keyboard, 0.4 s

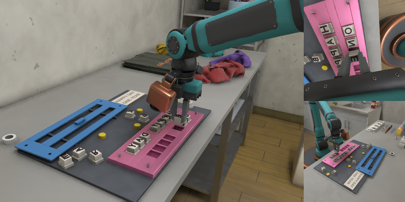R 96 374 746, 0 100 0, 88 0 -47, 22. Camera 437, 1 40 92, 100 -4 0

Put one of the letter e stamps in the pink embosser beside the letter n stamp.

> a1 f17 w1 x22
